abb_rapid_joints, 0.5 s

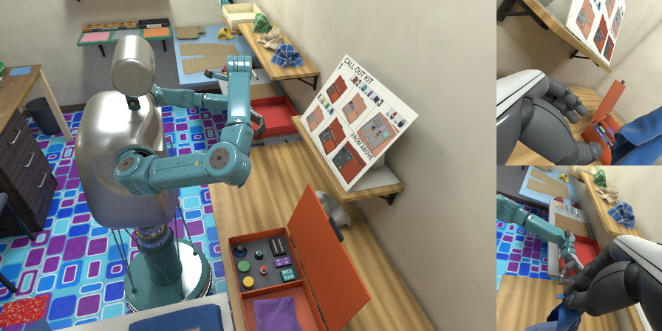R joints 119 32 -69 99 116 -76 21, 396 -18 463, -19 16 -97, 48 87 4, 0, tips 14 39 125, 21 46 124, 4 47 125. L joints 52 45 -48 80 144 -60 0, 498 129 230, -50 -86 -9, -86 50 0, 39, tips 15 -20 124, 21 -74 125, 4 -74 125. Torso joints 297. Base. Camera 234 -949 1012, 17 73 -66, 97 -23 0
T_ROB_R: MoveAbsJ [118.8,31.6,-68.6,98.7,116.3,-76.0,20.5], vmax, fine, tool0;
T_ROB_R: g_MoveTo 0.0;
T_ROB_R: Set_thumb [13.7,39.0,125.0];
T_ROB_R: Set_index [20.9,45.8,124.1];
T_ROB_R: Set_middle [4.5,47.1,125.5];
T_ROB_L: MoveAbsJ [52.0,45.2,-48.1,80.5,144.4,-59.7,-0.2], vmax, fine, tool0;
T_ROB_L: g_MoveTo 39.5;
T_ROB_L: Set_thumb [15.3,-19.8,124.2];
T_ROB_L: Set_index [21.4,-74.3,125.4];
T_ROB_L: Set_middle [4.0,-74.2,125.3];
Set_torso [297.2];
Set_base [0.0,0.0,0.0];

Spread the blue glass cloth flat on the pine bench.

T_ROB_R: MoveAbsJ [124.4,33.8,-73.6,104.0,110.8,-72.7,40.0], vmax, fine, tool0;
T_ROB_R: Set_thumb [19.1,69.7,110.8];
T_ROB_R: Set_index [18.5,29.0,115.2];
T_ROB_R: Set_middle [5.0,37.2,119.9];
T_ROB_L: MoveAbsJ [52.1,45.3,-48.1,80.7,144.4,-59.6,0.0], vmax, fine, tool0;
T_ROB_L: g_MoveTo 39.6;
T_ROB_L: Set_thumb [15.6,-19.7,124.2];
T_ROB_L: Set_index [21.3,-73.6,125.4];
T_ROB_L: Set_middle [4.1,-73.9,125.2];
Set_torso [296.3];
Set_base [0.0,-0.1,0.0];
